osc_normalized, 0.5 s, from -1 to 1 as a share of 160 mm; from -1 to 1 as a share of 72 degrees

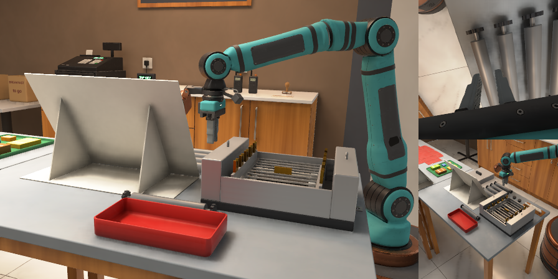R 661 -315 49, 0 0 -100, 87 49 0, 24. Camera 1440 533 296, -66 -73 -21, -75 67 3

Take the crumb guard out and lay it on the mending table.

[0.162, 0.588, 0.298, 0.000, 0.000, 0.000, 0.69]
